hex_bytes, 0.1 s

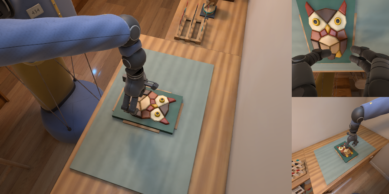R -36 782 502, 0 100 1, -39 0 -92, 52, tips 0 -37 164, 15 38 168, -15 38 168. Base. Camera 893, 0 83 56, 100 0 0

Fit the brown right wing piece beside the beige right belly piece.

7F777A77280080080059F80079E80680086F80B80086F806800800800
